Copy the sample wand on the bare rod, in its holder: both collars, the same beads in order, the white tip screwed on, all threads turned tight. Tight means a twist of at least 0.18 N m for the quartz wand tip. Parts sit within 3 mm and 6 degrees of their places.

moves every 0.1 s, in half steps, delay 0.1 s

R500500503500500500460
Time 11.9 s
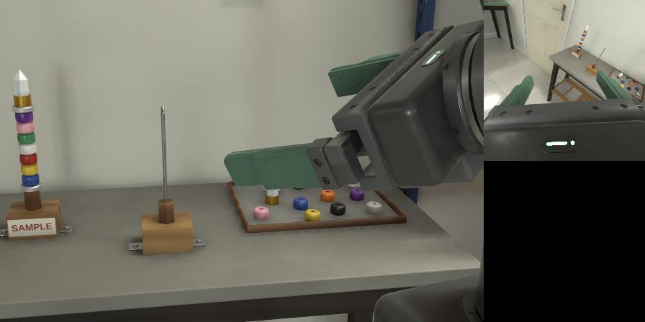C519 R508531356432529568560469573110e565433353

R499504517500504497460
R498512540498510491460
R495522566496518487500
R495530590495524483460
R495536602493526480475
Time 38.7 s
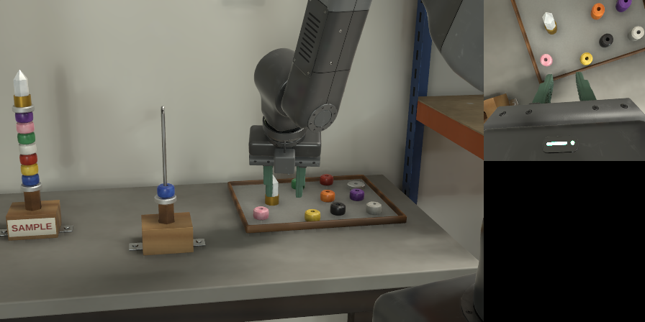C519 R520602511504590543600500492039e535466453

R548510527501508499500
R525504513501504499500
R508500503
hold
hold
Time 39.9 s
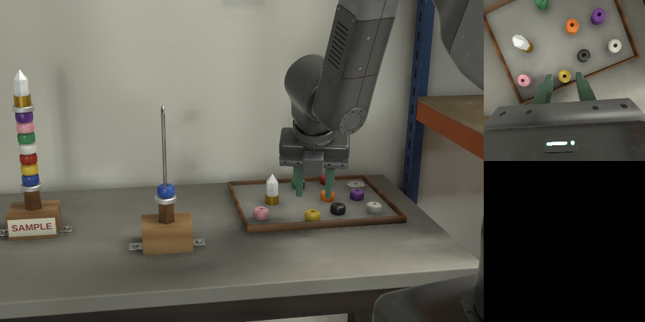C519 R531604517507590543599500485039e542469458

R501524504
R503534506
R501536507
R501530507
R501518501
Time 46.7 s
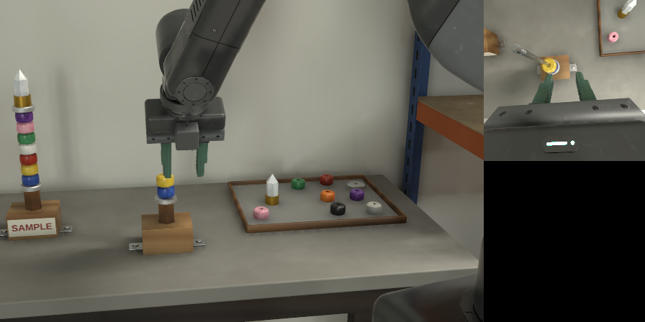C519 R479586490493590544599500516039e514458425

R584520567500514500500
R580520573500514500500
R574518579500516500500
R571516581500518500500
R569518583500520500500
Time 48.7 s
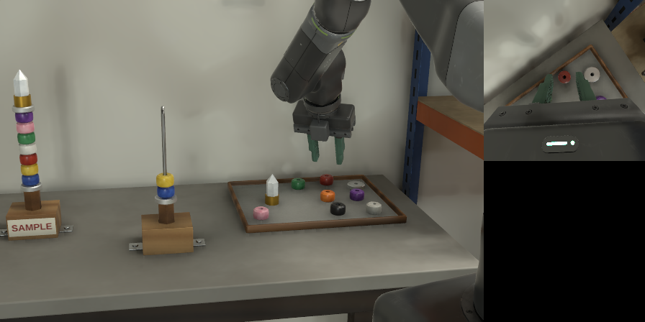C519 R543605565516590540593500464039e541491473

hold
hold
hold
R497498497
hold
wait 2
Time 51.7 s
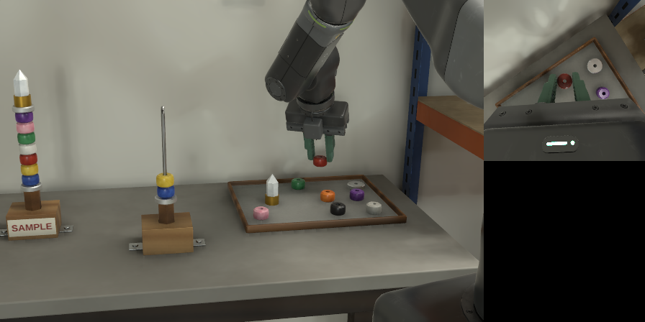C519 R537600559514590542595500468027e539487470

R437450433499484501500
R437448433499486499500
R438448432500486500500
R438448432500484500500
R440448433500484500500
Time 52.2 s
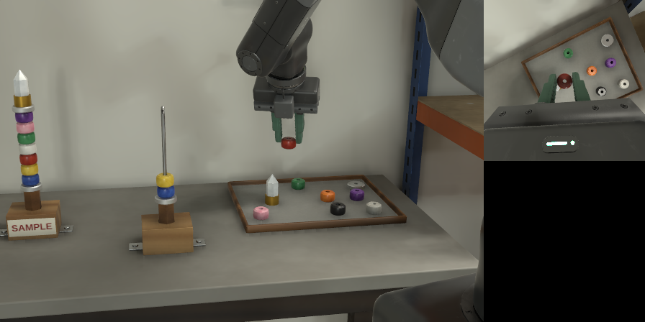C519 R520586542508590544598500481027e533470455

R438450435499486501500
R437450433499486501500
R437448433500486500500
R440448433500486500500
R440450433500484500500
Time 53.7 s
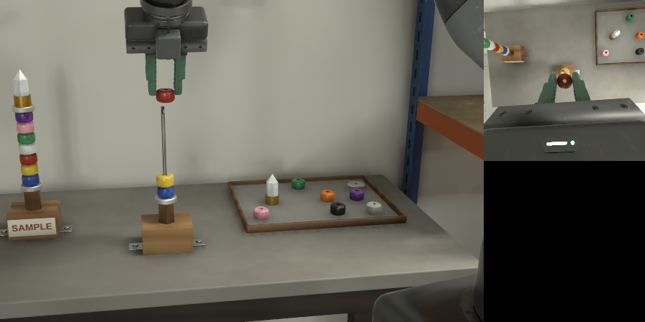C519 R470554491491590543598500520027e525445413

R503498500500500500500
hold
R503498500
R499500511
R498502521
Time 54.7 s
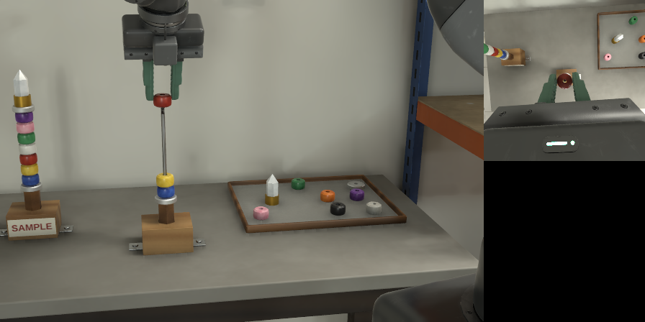C519 R469558496491590543598500520027e522448416

R501550499
R503570500
R501580499
R503578497
R503568497
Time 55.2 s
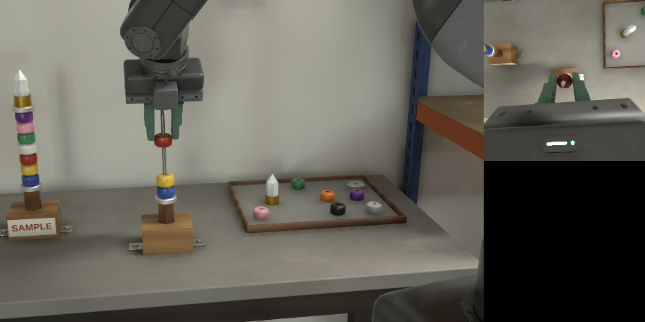C519 R469575496491590543598500520027e516455422

R504548499
R504528499500500500512
R503510497
R501502499
hold
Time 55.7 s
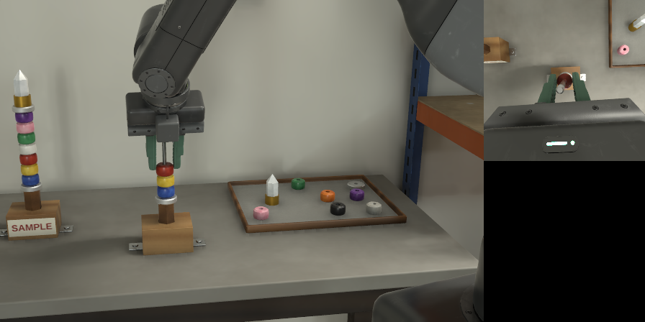C519 R469585496491590543598500520027e511461427

hold
hold
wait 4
R506498500
hold
hold
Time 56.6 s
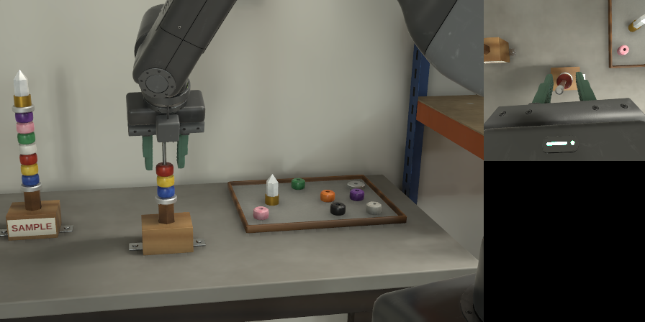C519 R469585496491590543598500520039e511461427

hold
R507488478
R516480456
R543482455500506500500
R571494474499512501500
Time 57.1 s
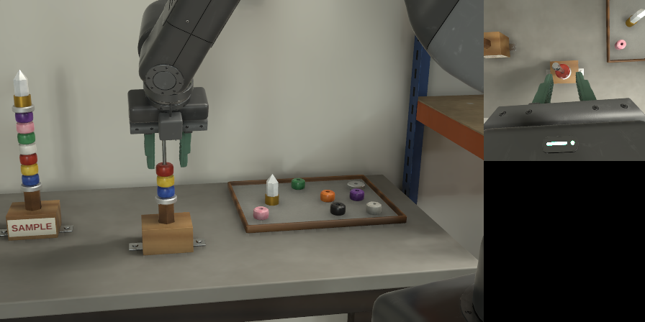C519 R471582490491590543598500520039e512458424

R590510507499518501500
R599524535497520500500
R598528546497520500500
R598528546497520500500
R598528546500522500500
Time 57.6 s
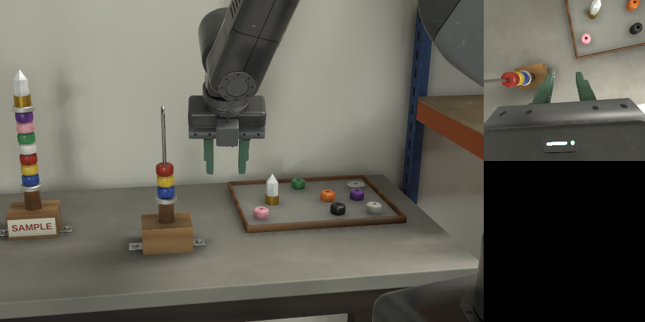C519 R496587496498591542600501503039e521456430

R598528546500522500500
R600528548497520500500
R597528547497520500500
R597526547500522500500
R598526546500522500500
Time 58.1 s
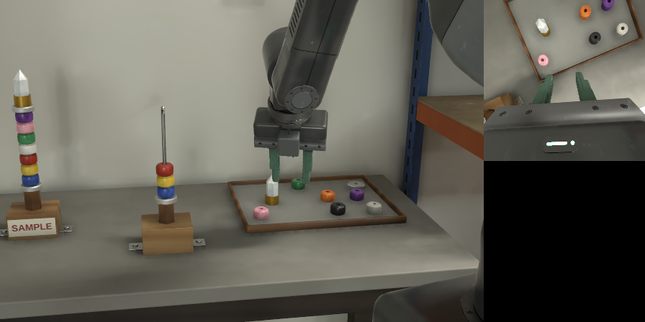C519 R523595509506591540599501483039e532460445

R598526546500520500500
R595528546499520499500
R595528546499520499500
R591526544500520500500
R576520536500518500500
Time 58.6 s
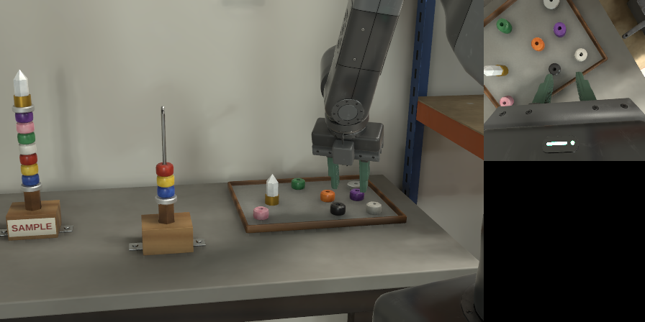C519 R549603521514592537593500464039e546468458

R555514525500512500500
R528506513500506500500
hold
hold
hold
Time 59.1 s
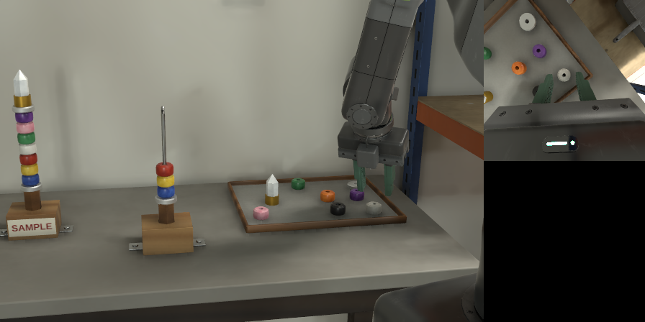C519 R559606526516592535590500457039e552472463

hold
hold
hold
R497498497
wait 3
R501512501
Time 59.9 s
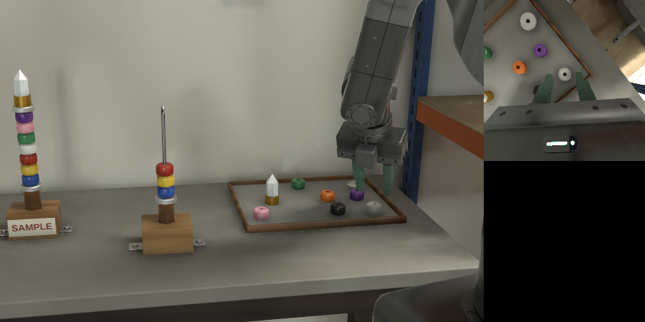C519 R559606526517592536590500457039e551472463

R503524503
R504534504
R504538504500500500500
R504530504
R501518501
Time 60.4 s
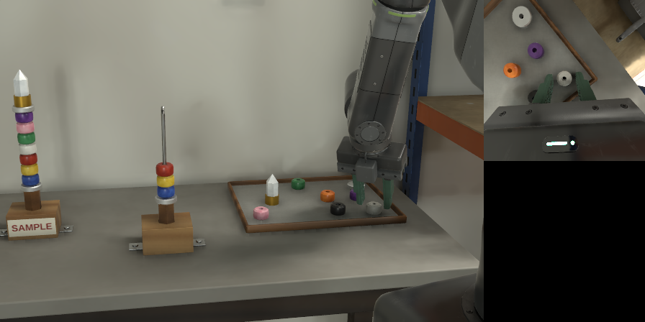C519 R560614527517592535590500457039e553477468

R500506500
hold
hold
R500500497500500500461
hold
hold
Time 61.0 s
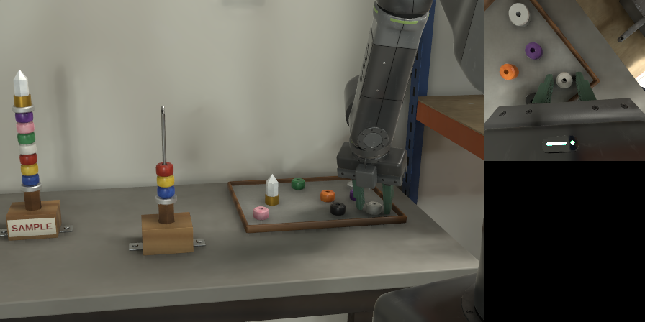C519 R560616528517592535590500457039e553479469

hold
hold
hold
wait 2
R497476494
R492452488
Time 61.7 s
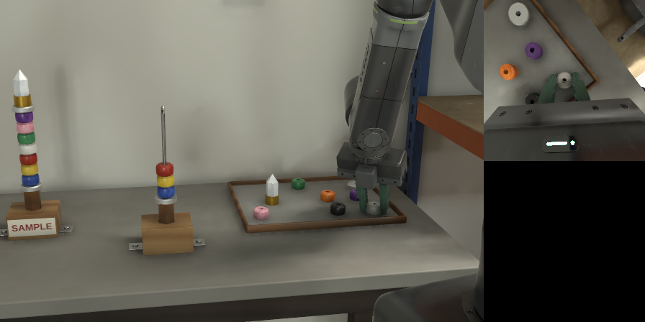C519 R560616528517592535590500457027e553480469

R470434476500494500500
R446428468500488500500
R428432465500484500500
R418440463500484500500
R415444463500482500500
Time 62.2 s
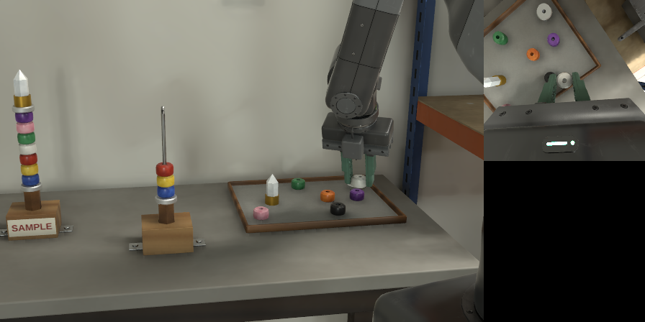C519 R549599522514592537593500464027e546466457

R415444463500482500500
R415444463500482500500
R415444463500482500500
R415444463500482500500
R415444463500482500500
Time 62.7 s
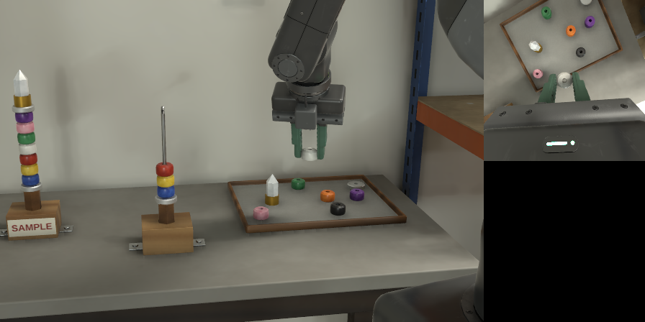C519 R526584513508592539598500480027e536455441

R415444463500482500500
R418442463500482500500
R417442465500482500500
R415444463499480501500
R414448462499480501500
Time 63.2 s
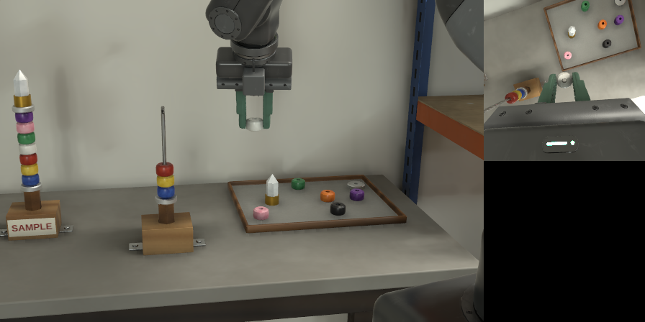C519 R502569503501592540600500498027e531448425

R414452462500480500500
R411458462500480500500
R413466460500482500500
R427478467500486500500
R447490475499490501500
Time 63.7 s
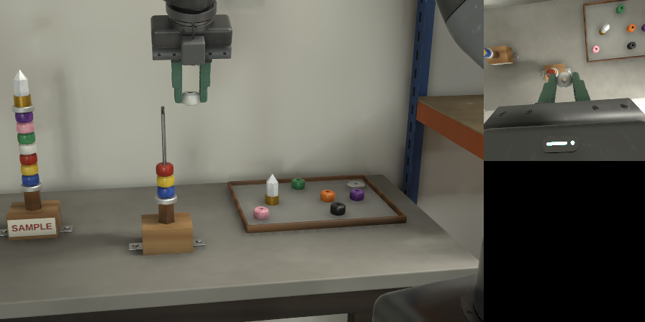C519 R477557493494592539599500516027e526445415

R474496486
hold
hold
hold
hold
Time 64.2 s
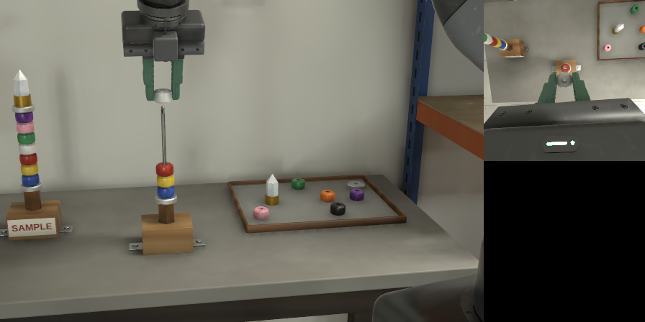C519 R470556490492592538598500520027e524446414

hold
R504498499
R506498500
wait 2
R503498497
hold
R500500506
R498502521
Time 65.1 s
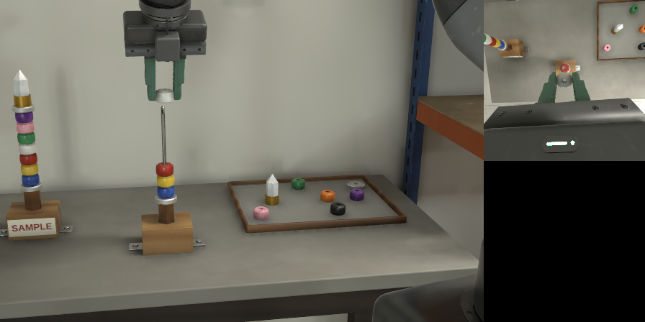C519 R470556490492592538598500520027e524446414

R496506525
R496510520
R499516511
R501520504
R503536500
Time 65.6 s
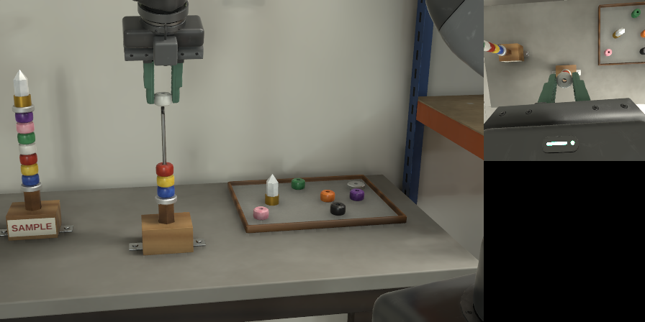C519 R469559495492592538598500520027e522449418

R501560499
R501576499
R503580497
R504566499
R504544499
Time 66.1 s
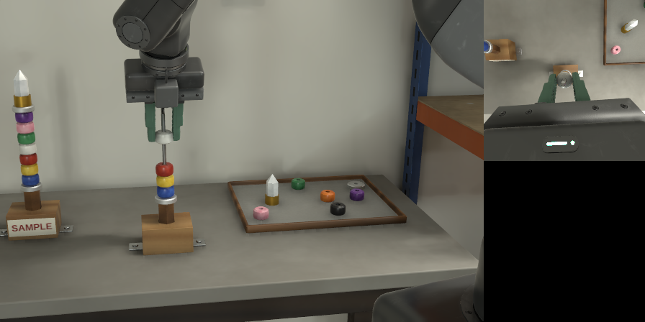C519 R469575496492592538598500520027e515456423

R503522497500500500512
hold
R501500499
hold
hold
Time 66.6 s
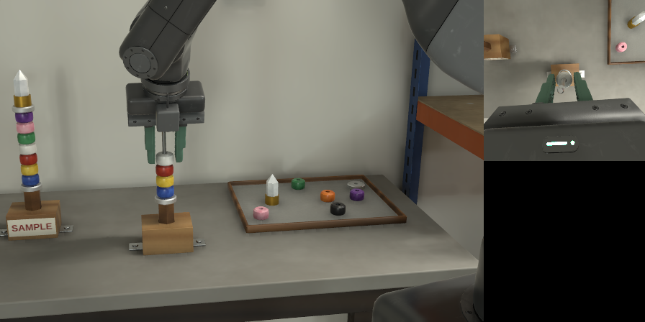C519 R469582495492592538598500520039e512459426

hold
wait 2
R508488476
R518478457
R545472457501504501500
R574476474500510500500
